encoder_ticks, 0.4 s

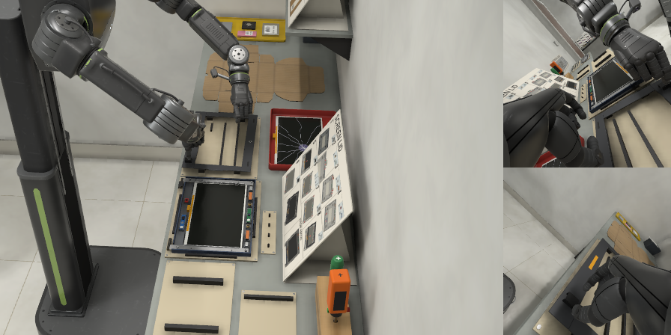R joints 59 16 -121 88 54 -18 1, 323 55 51, 0 0 -100, -3 100 0, 13, tips 13 22 104, 13 58 105, 5 37 62, -8 34 55, -18 33 50. L joints 42 45 -76 76 124 -41 -87, 463 147 110, 0 -26 -97, -18 95 -26, 17, tips 14 -19 90, 14 -61 92, 6 -36 63, -8 -34 55, -18 -33 50. Torso joints 925. Base. Camera 558 -1561 1340, -2 77 -64, 100 4 2
2719,2231,675,3049,2662,1847,2054,13,13,22,104,13,58,105,5,37,62,-8,34,55,-18,33,50,2525,2556,1180,2910,3458,1583,1057,17,14,-19,90,14,-61,92,6,-36,63,-8,-34,55,-18,-33,50,925,0,0,2048

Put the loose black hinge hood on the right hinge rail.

2666,2227,698,3005,2621,1852,2068,13,13,21,104,13,57,106,5,37,62,-8,34,56,-18,33,49,2524,2555,1181,2908,3459,1582,1056,18,14,-19,90,14,-61,91,6,-36,63,-8,-34,55,-18,-33,50,925,0,0,2048
